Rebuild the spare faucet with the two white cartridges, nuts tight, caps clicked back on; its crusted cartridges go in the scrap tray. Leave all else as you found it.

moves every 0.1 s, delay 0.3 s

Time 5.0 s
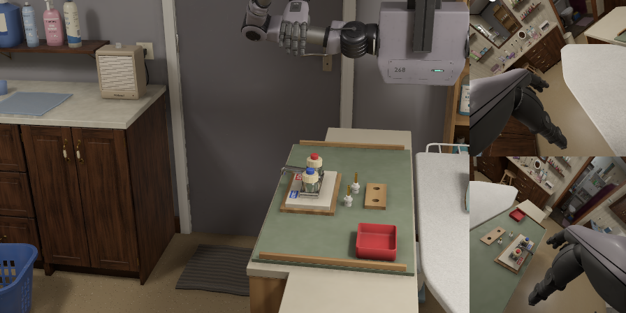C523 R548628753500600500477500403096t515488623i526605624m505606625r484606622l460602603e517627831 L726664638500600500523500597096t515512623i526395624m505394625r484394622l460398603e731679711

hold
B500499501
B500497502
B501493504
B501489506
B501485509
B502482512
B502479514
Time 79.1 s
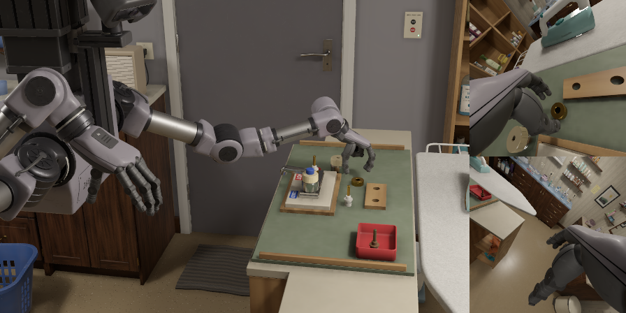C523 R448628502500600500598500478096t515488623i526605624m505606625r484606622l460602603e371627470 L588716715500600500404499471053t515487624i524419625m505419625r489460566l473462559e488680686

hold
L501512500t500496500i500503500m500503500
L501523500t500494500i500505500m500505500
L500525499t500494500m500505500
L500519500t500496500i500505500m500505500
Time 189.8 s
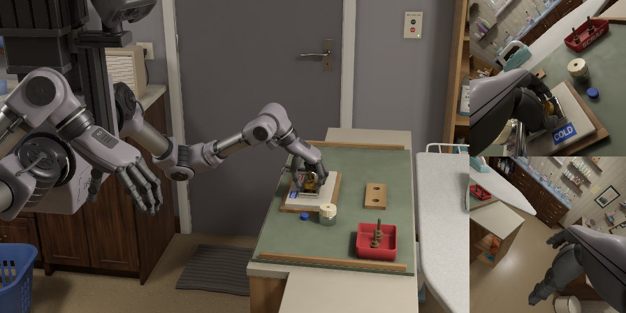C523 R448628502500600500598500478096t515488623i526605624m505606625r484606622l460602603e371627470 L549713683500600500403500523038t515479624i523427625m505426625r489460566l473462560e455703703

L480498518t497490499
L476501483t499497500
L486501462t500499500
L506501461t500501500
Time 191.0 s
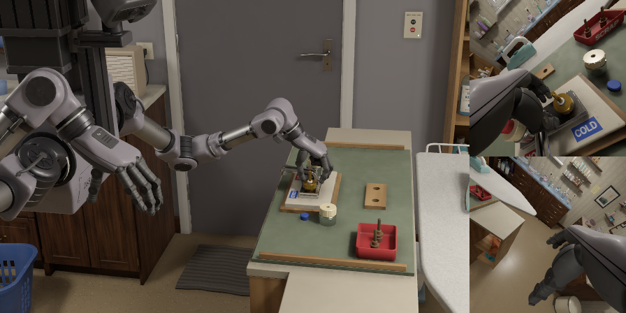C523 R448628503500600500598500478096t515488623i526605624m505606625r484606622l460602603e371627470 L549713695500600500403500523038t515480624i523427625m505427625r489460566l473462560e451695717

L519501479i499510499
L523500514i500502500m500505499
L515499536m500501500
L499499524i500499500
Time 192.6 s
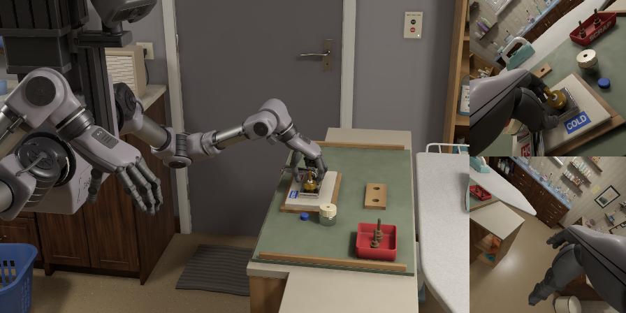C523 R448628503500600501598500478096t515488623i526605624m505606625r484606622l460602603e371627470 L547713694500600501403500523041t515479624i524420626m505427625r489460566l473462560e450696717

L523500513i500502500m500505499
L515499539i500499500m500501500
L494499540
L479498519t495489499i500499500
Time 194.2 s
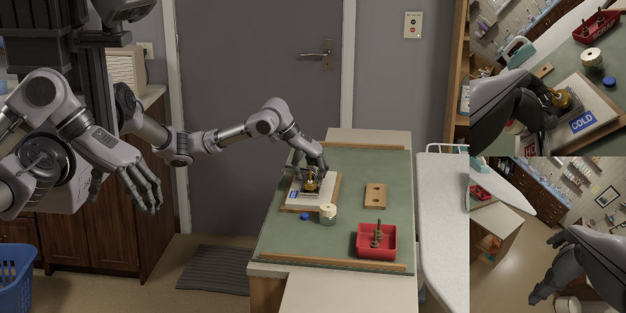C523 R448628503500600501598500478096t515488623i526605624m505606625r484606622l460602603e371627470 L546713694501600501402500522040t514479624i523421626m505427625r489460566l473462560e449696717

L522501513i500503500m500504499
L515499537i500499500r500499501
L495499539i500499500
L480498521t493489499i500499500
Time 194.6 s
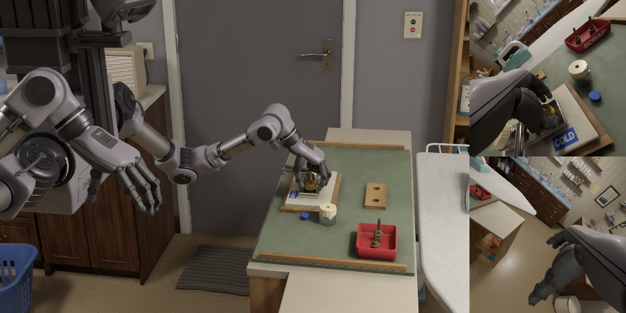C523 R448628502500600500598500478096t515488623i526605624m505606625r484606622l460602603e371627470 L551713685500600499403500523042t519485625i523428625m505427625r489460566l473462560e456702704

L476501485t498496500
L487501462t500499500
L506501460t501501500
L519502476i499510499
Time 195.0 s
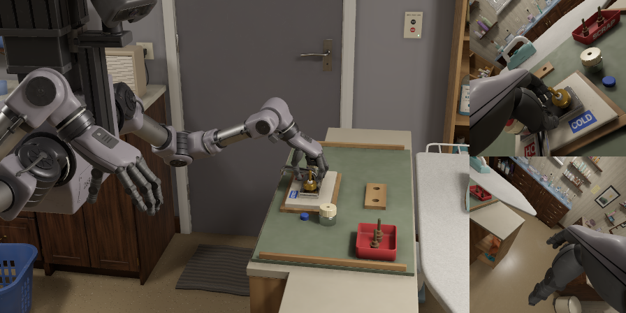C523 R448628503500600501598500478096t515488623i526605624m505606625r484606622l460602603e371627470 L546713694501600501402500522040t514479624i523420626m505427625r489460566l473462560e449696717

L523501512
L515498538i500501500
L495499539t496494500i500499500
L480498518t495489499
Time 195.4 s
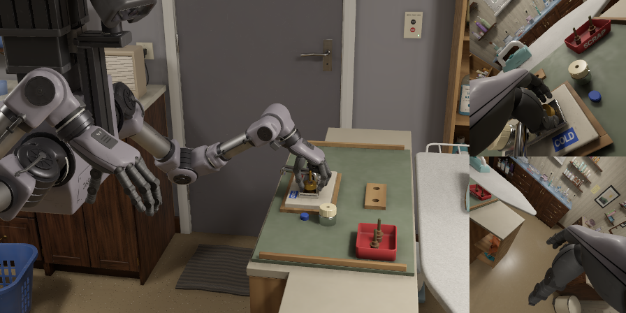C523 R448628502500600500598500478096t515488623i526605624m505606625r484606622l460602603e371627470 L551713685500600499403500523043t519485625i523428625m505427625r489460566l473462560e457702704

L475501484t499497500
L486501463
L506501461
L519503477i499510500m500502500
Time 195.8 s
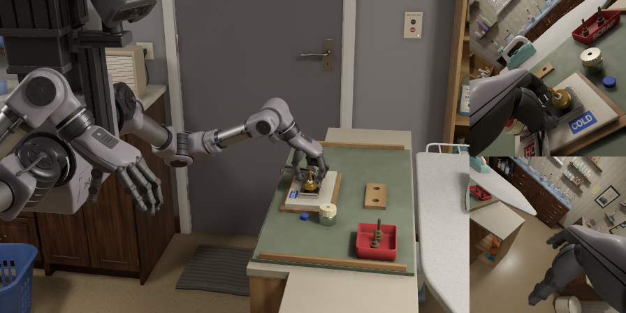C523 R448628503500600501598500478096t515488623i526605624m505606625r484606622l460602603e371627470 L546713694501600501402500522040t514479624i523420626m505427625r489460566l473462560e449696717

L523500513i500503500m500504499
L517499535i500501500m500501500
L499500524i500499500
L489500496500496499500t495489499
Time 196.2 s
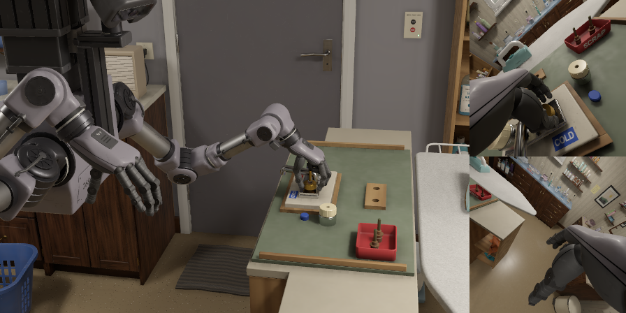C523 R448628502500600500598500478096t515488623i526605624m505606625r484606622l460602603e371627470 L551713685500600499403500523043t518485625i523428625m505427625r489460566l473462560e457702704

L487503483500476500500t499497500i500499500
L494501492500458500500
L500498498500466500500t501500500
L500499500
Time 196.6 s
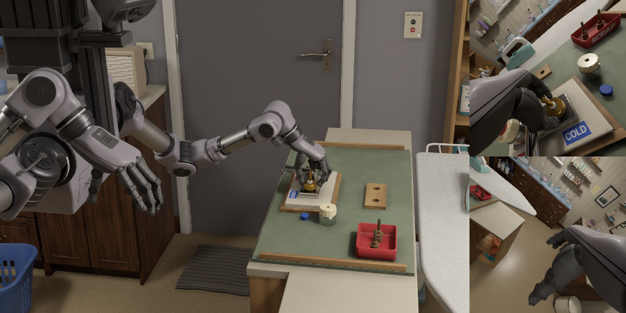C523 R448628502500600500598500478096t515488623i526605624m505606625r484606622l460602603e371627470 L549714689500600500400500510037t514479624i523427625m505427625r489460566l473462560e454703705

hold
hold
hold
hold
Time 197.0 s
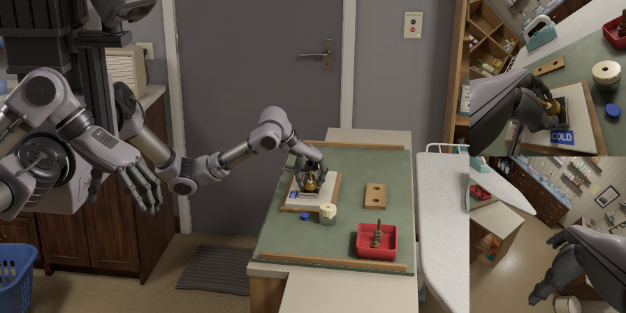C523 R448628502500600500598500478096t515488623i526605624m505606625r484606622l460602603e371627470 L549713688500600500402500480037t515479624i523427625m505427625r489460566l473462560e456708694

Lt500498500i500502500m500502500
L500500500500499500500t500495500i500505500m500505500
Lt500495500m500505500
Lt501500500i500501500m500505500
Lt501488497i500506499m500505498r500500499
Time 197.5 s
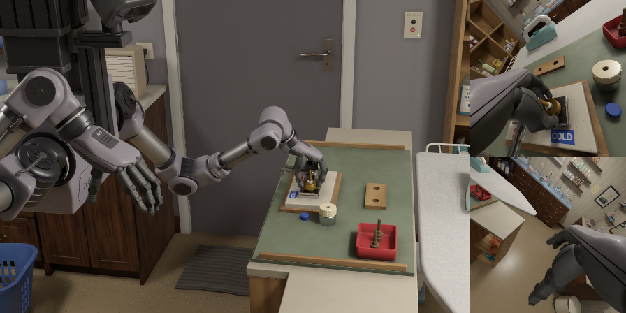C523 R448628502500600500598500478096t515488623i526605624m505606625r484606622l460602603e371627470 L549714688500600500402500480035t515479625i523428625m505428625r489460566l473462560e456708694

Lt504465487i499517495m500515493r500500497l500500498
Lt507448473i498527490m500524488
Lt508446468i498530488m500527486r500500497l500500497
L501499500500501500500t508446468i497531488m500528486r500500497
L501500500500507500500r500500497l500500498
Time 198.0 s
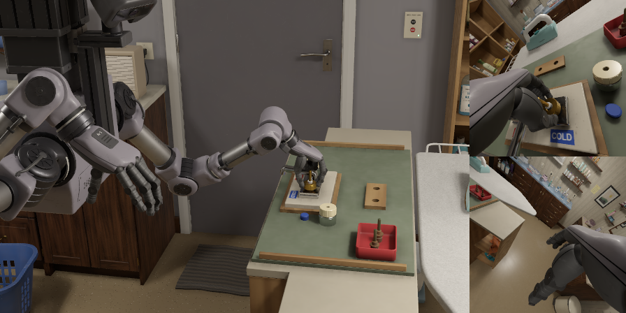C523 R448628502500600500598500478096t515488623i526605624m505606625r484606622l460602603e371627470 L549714688500600500402500479029t515475624i522431625m505432625r489460564l473462558e456708694

L501500500500513500500i497531487r500500497l500500498
L501500500500516500500t508446467r500499497l500500498
L501500500500516500500
L501500499500513500500r500499498l500499498
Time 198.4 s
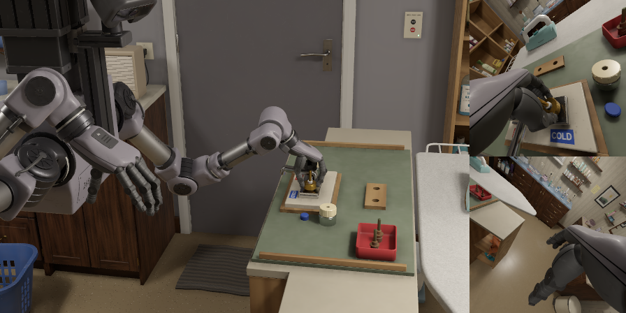C523 R448628502500600500598500478096t515488623i526605624m505606625r484606622l460602603e371627470 L548714688500600500401500485028t516475624i522431625m505432625r489460561l473462556e455707697

L501500499500509500500
L501500499499507500500t503446467r500499498l500499498
L500500499499507500500
L500500500500499500500
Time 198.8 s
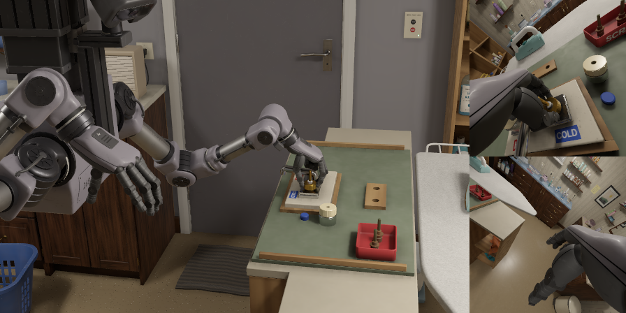C523 R448628503500600500598500478096t515488623i526605624m505606625r484606622l460602603e371627470 L549714689500600501400500503028t519475624i522431625m505433625r488458558l473462553e454704703

Lt502446467l500499499
hold
L501500500
hold
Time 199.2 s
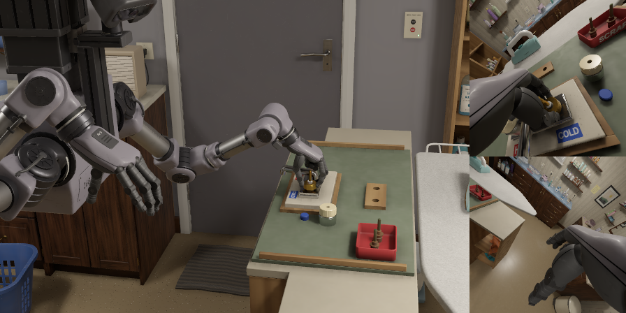C523 R448628502500600500598500478096t515488623i526605624m505606625r484606622l460602603e371627470 L549714689500600501400500504028t518475624i522431625m505433625r488458556l472461552e454704703

Lt502454477i498525491m500522490
Lt499480495i499510498m500509497
Lt500501500i500499500m500499500
hold
Li500499500m500499500
Lt499499500m500499500
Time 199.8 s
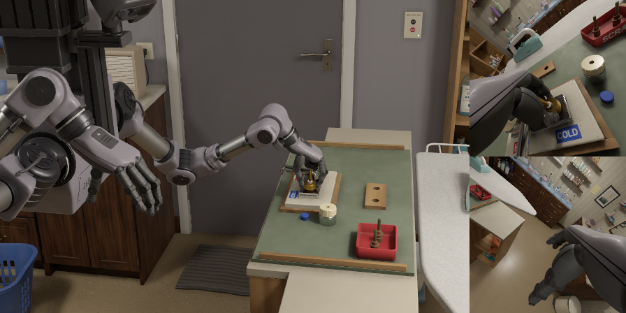C523 R448628502500600500598500478096t515488623i526605624m505606625r484606622l460602603e371627470 L549713689500600501400500504030t519477625i523430626m505432625r488458556l472460551e454704703

Lt499501500i500498500m500498500
L500497500t498505499i501494500m500494500r500501502l500501502
L500491500t497508499i501492500m500491500r500501505l500501504
L501479498t497509500i501490500m500490500r500502506l500501504
L502468494500501500500t498508500i501490500m500490500r500502506l500501505
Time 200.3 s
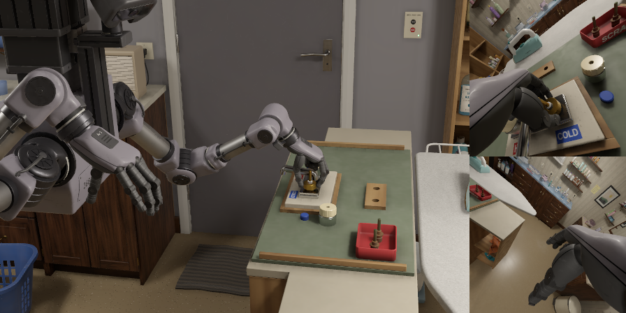C523 R448628502500600500598500478096t515488623i526605624m505606625r484606622l460602603e371627470 L549713688500600501400500505037t518480624i523426626m505428625r488458556l472460552e454704703

L506471480500504500500t499506501i501492500m500492500r500501505l500501504
L511480464500507500500t500504500i500496500m500496500l500501503
L515492451500509500500i500500499
L517498447500510500500i500502500r500500501l500500501
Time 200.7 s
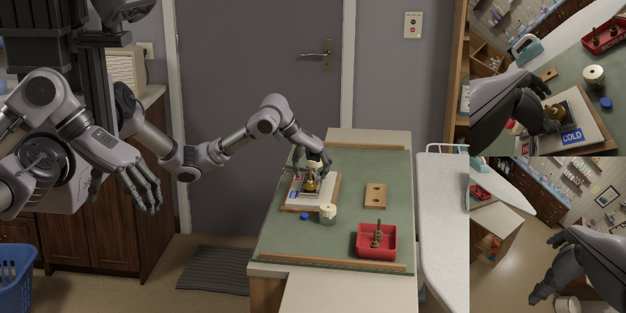C523 R448628503500600500598500478096t515488623i526605624m505606625r484606622l460602603e371627470 L550703685500600501400500507060t515490624i524414626m505416626r489460564l473462558e461702700

L516508450500509500500
L514515456500507500500
L509521470500504500500
L505523484
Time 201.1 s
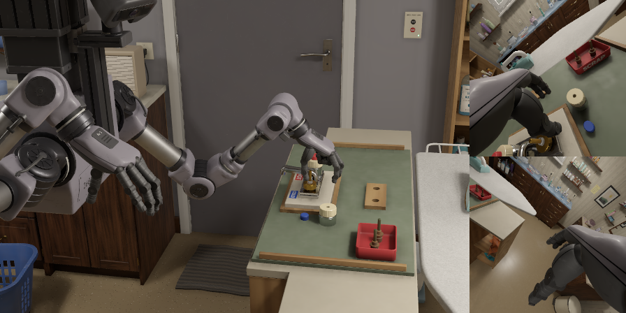C523 R448628502500600500598500478096t515488623i526605624m505606625r484606622l460602603e371627470 L555702664500600500402500520062t515492624i524414626m505414626r489460566l473462559e470705675

L501517495
L500507499
hold
hold
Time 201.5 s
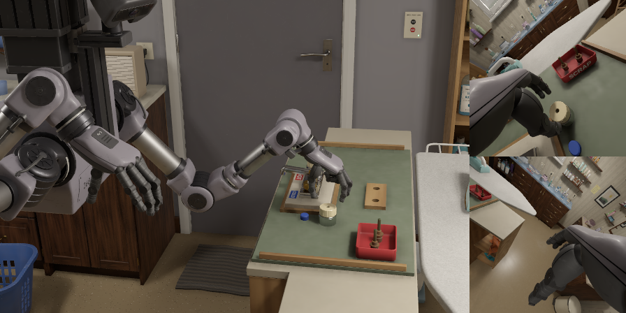C523 R448628502500600500598500478096t515488623i526605624m505606625r484606622l460602603e371627470 L558710656500600500403500524062t515492624i524415626m505414626r489460566l473462559e468707665

hold
L500510500t500496500i500502500m500503500
L500521500t500495500i500504500m500505500
L499528500t500495500m500505500
L500526500t500495500i500504500m500505500
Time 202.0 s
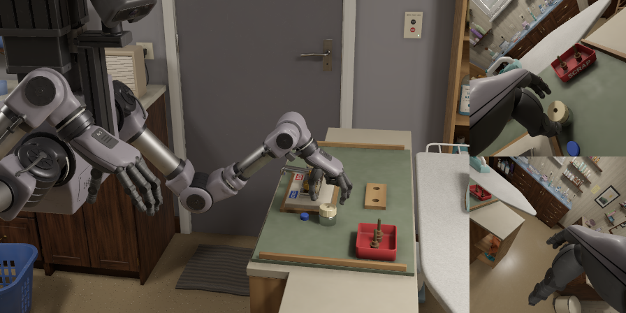C523 R448628502500600500598500478096t515488623i526605624m505606625r484606622l460602603e371627470 L558710656500600500403500524062t515492624i524415626m505414626r489460566l473462559e468708665

L500522500t500496500i500505500m500505500
L500515500t500496500i500505500m500505500
L500508500t500501500i500505500m500506500
Li499506500m500506500
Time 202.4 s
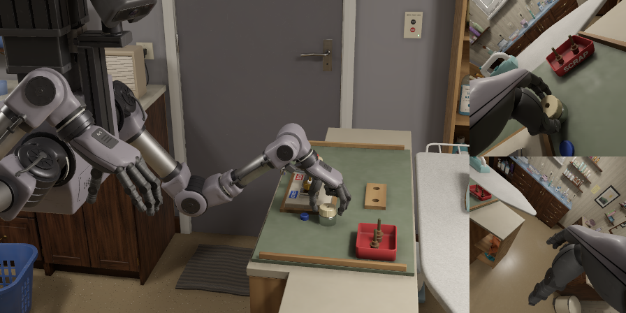C523 R448628502500600500598500478096t515488623i526605624m505606625r484606622l460602603e371627470 L558721656500600500403500524050t515485624i523420626m505421626r489460566l473462559e463711666

Li499506500m500500499
Lt500499500i500501499m500501499
Lt500489499i500503499m500504499r500500499l500500499
L500498500t501481497i499507498m500509498r500500497l500500497
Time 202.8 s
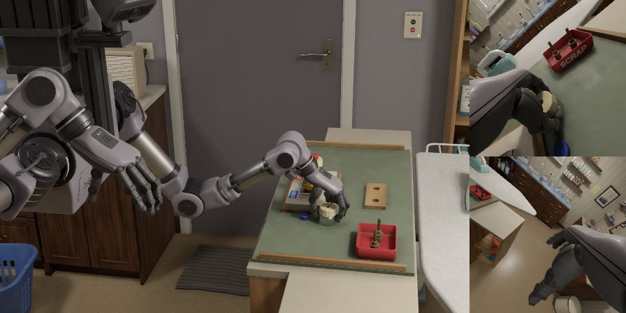C523 R448628502500600500598500478096t515488623i526605624m505606625r484606622l460602603e371627470 L558724656500600500403500524045t515487624i523426626m505426626r489460566l473462559e462711666

L500489500t502477496i499511498m500511497
L500478501r500500497l500500498
L500465503t502478496i499512498m500512497r500500497l500500498
L498457507i499511498r500500497l500500498
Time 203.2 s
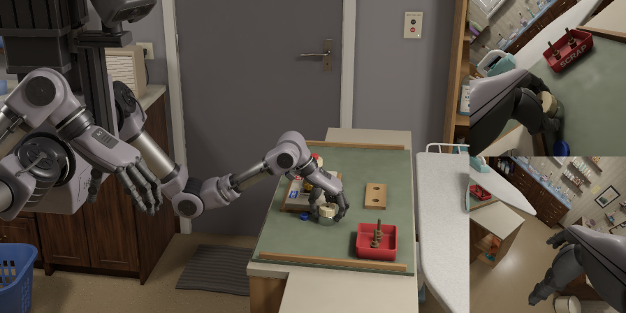C523 R448628502500600500598500478096t515488623i526605624m505606625r484606622l460602603e371627470 L557723656500600500403500524042t515484624i523427625m505427625r489460564l473462557e463711666

L496453515r500500497l500500498
L493455524
L489466536r500499497l500499498
L487480544
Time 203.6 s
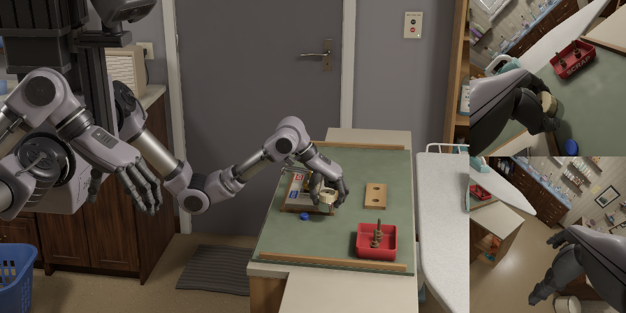C523 R448628502500600500598500478096t515488623i526605624m505606625r484606622l460602603e371627470 L557709658501600500403500524042t515484624i523427625m505427625r489460560l473462555e469706669

L484491548
L486497545r500499499l500499498
L488500538
L491500528
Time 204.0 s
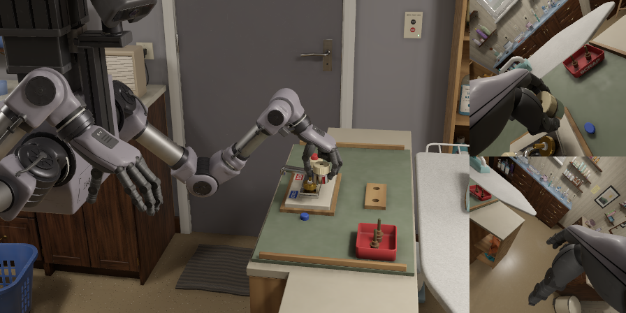C523 R448628502500600500598500478096t515488623i526605624m505606625r484606622l460602603e371627470 L553696674500600501403500524042t515484624i523427625m505427625r488459557l473461553e468700692

L496500515r500498499l500499499
L499500505
hold
hold
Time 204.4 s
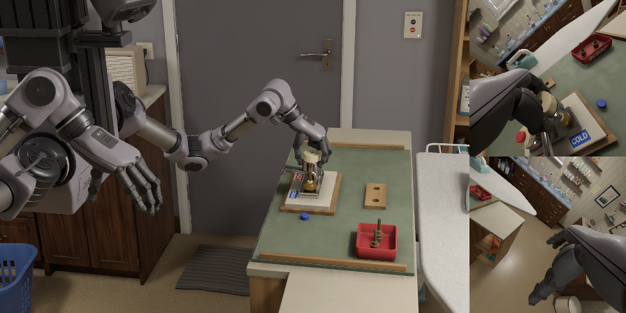C523 R448628502500600500598500478096t515488623i526605624m505606625r484606622l460602603e371627470 L549696688500600501403500524042t515484624i523427625m505427625r488458556l472460551e460694711

hold
L500508500
L499515499501500500500
L499520499502500500500
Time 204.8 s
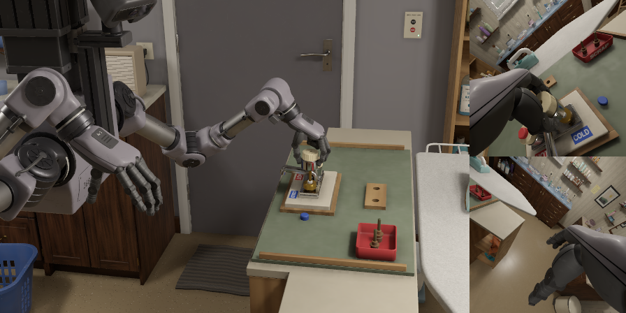C523 R448628502500600500598500478096t515488623i526605624m505606625r484606622l460602603e371627470 L549696688500600500403500524042t515484624i523427625m505427625r488457555l472460550e460694711

L499521499
L500522499
L500521500
L501518499
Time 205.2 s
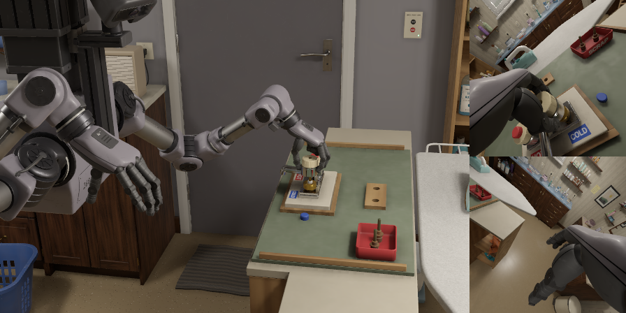C523 R448628502500600500598500478096t515488623i526605624m505606625r484606622l460602603e371627470 L549703688500600502403500524042t515484624i523427625m505427625r488457555l472460550e457697710

L501515500
L501511500
L500508500
L500504500
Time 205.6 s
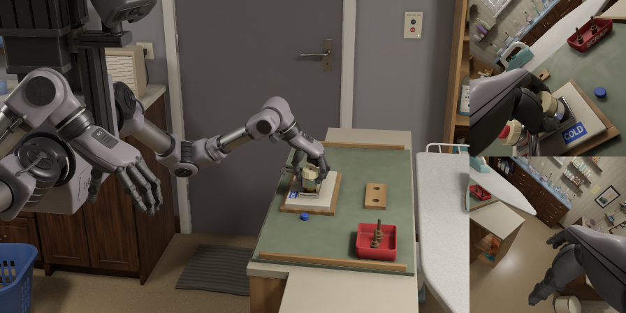C523 R448628502500600500598500478096t515488623i526605624m505606625r484606622l460602603e371627470 L549711688500600502403500524042t515484624i523427625m505427625r488457555l472460550e455700708

L500502500
hold
hold
hold
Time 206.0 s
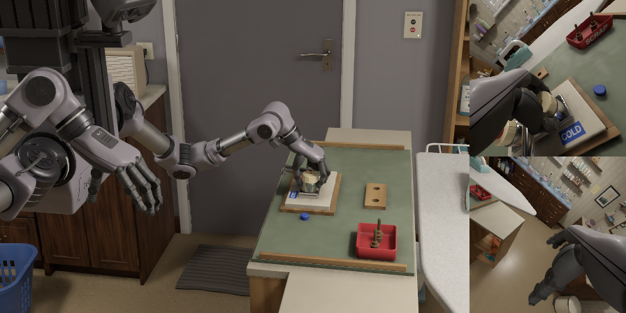C523 R448628502500600500598500478096t515488623i526605624m505606625r484606622l460602603e371627470 L549713688500600502403500524042t515484624i523427625m505427625r488457555l472460550e454701707

Lt501488498i500505499m500506498
Lt500501500i500501500m500501500
Li500499500m500499500
hold
Lt501500500i500499500m500499500
L500500500t500501500i500499500m500499500
L500496500t500505500i501495500m500495500
L500490500t500506500i501491500m500491500r500502504l500501504
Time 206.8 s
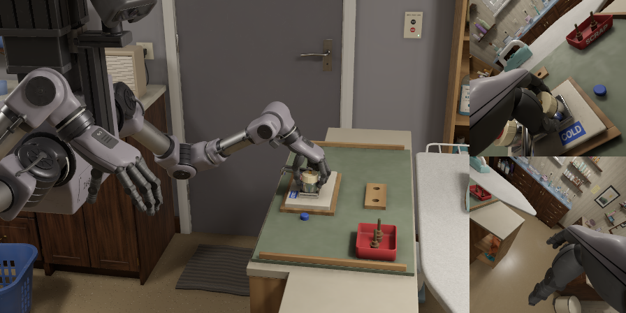C523 R448628502500600500598500478096t515488623i526605624m505606625r484606622l460602603e371627470 L549713688500600502403500524046t515486624i523426625m505426626r488457555l472460550e454701707

L500478499t500503500i501493500m500493500r500503506l500501505
L499469495t500499500r500502507l500501504
L495473478500500499500r500501506l500501504
L491486459499501499500l500501504
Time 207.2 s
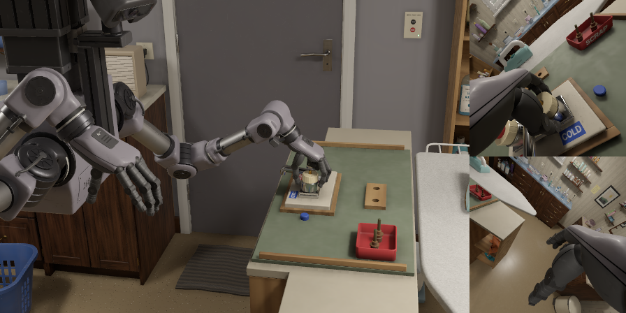C523 R448628502500600500598500478096t515488623i526605624m505606625r484606622l460602603e371627470 L549711688500600502403500524057t515491624i524419625m505419626r488458558l472460553e456700708

L487497447498500499500r500500503l500501504
L488502448498500499500l500501502
L491516462499500499500r500500501
L495531477
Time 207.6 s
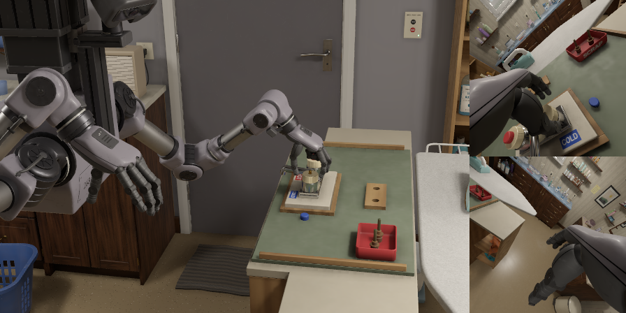C523 R448628502500600500598500478096t515488623i526605624m505606625r484606622l460602603e371627470 L546702676502600501403501524057t515489624i524417625m505417626r489460565l473462558e460705695

L497535492
L499529497
L500516500
hold
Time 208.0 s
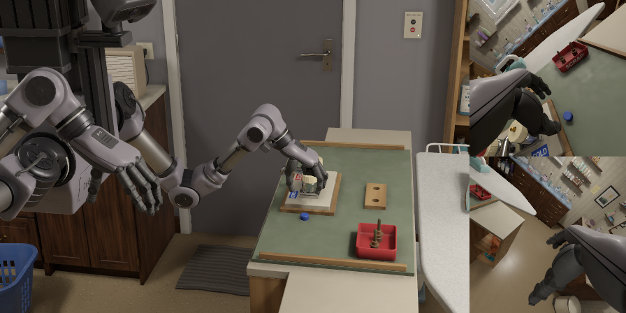C523 R448628502500600500598500478096t515488623i526605624m505606625r484606622l460602603e371627470 L542710663503600500403503524057t515489624i524417625m505417626r489460566l473462559e455714679

hold
hold
hold
L501512500t500496500i500503500m500504500
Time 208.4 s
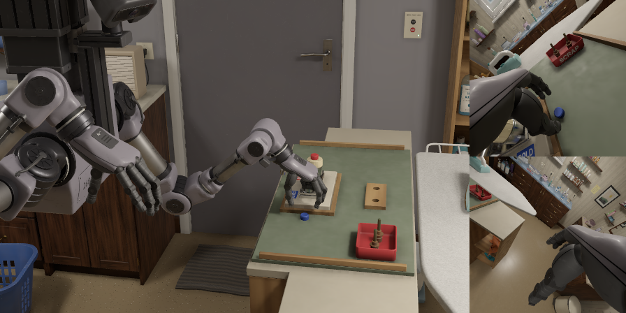C523 R448628502500600500598500478096t515488623i526605624m505606625r484606622l460602603e371627470 L542716662503600500403503524057t515489624i524417625m505417626r489460566l473462559e452715678

L501523500t500495500i500505500m500505500
L499525500t500495500m500505500
L499519500t500496500i500505500m500506500
L500511500t500496500i500505500m500506500
Lt500496500i500505500m500506500
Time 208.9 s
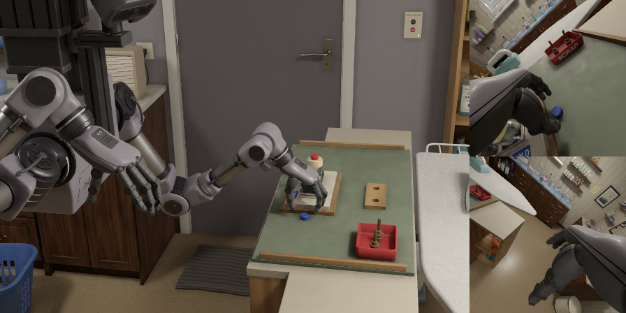C523 R448628502500600500598500478096t515488623i526605624m505606625r484606622l460602603e371627470 L542722662503600500403503524050t515486624i523421625m505421626r489460566l473462559e449717678

Lt500496500i500505500m500506500
Lt500496500i500505500m500506500
Lt500496500i500505500m500506500
Lt500495500i500505500m500506500
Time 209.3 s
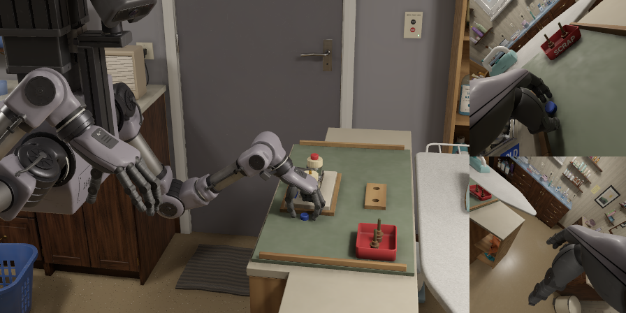C523 R448628502500600500598500478096t515488623i526605624m505606625r484606622l460602603e371627470 L542726662503600500403503524039t515482624i523427625m505428626r489460566l473462559e447717678

Lt500495500i500505500m500506500
Lt500495500i499505500m500506500
Lt500495500i499505500m500506500
Lt500495500i499506500m500506500
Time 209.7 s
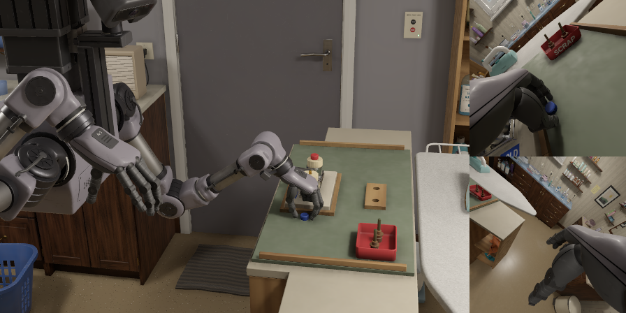C523 R448628502500600500598500478096t515488623i526605624m505606625r484606622l460602603e371627470 L542726662503600500403503524027t515477625i522433625m505436626r489460566l473462559e447717678

Lt500499500i499506500m500501499
Lt500496499i500502499m500503498
Lt501488497i500504498m500506497r500500498l500500499
L500499500t501482495i500506497m500508497r500500497l500500497
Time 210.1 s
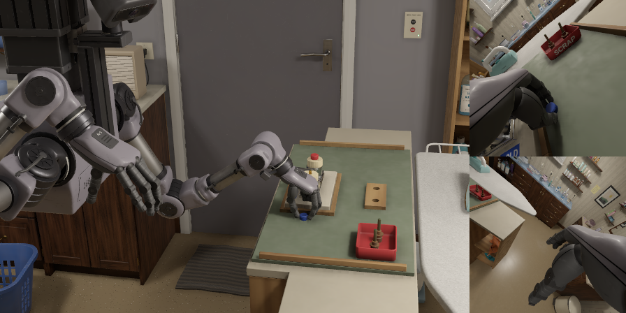C523 R448628502500600500598500478096t515488623i526605624m505606625r484606622l460602603e371627470 L542726662503600500403503524019t515474625i522439626m505441627r489460566l473462559e448717678

L500491500r500500497
L500481501i499508498m500508497r500500497l500500498
L501471502t501484496r500500497l500500498
L501463504r500500497l500500498
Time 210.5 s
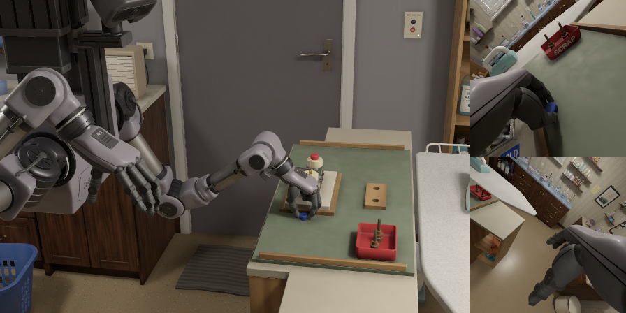C523 R448628502500600500598500478096t515488623i526605624m505606625r484606622l460602603e371627470 L542725662503600500403503524016t515472624i522439625m505442625r489460564l473462557e448717678

L502457509
L504456516t501483495i499509497m500509496r500499497l500499498
L506465527t501482495l500499498
L507474536r500499497l500499498
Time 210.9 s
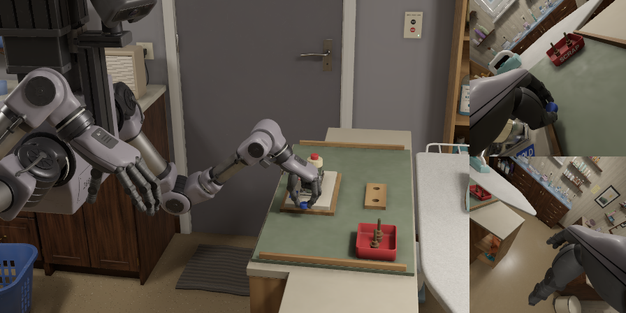C523 R448628502500600500598500478096t515488623i526605624m505606625r484606622l460602603e371627470 L542712663503600500403503524016t515472624i522439626m505442626r489460560l473462555e456713681

L508486541r500499498l500499498
L508495540
L507500533
L505500525
